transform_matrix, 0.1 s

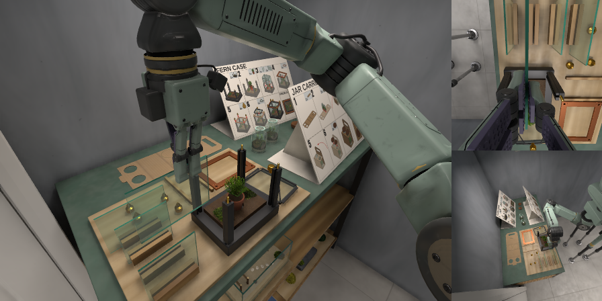R 579 165 232, 0 0 -100, 100 5 0, 2. Base. Camera 312 295 444, 66 -53 -53, -63 -77 -1
matrix: -0.053 0.999 0.005 0.579 0.999 0.053 0.005 0.165 0.004 0.005 -1.000 0.232; gripper: 0.002
base: 0.000 0.000 0.000

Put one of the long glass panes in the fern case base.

matrix: -0.051 0.999 0.002 0.566 0.999 0.051 0.001 0.119 0.001 0.002 -1.000 0.258; gripper: 0.000
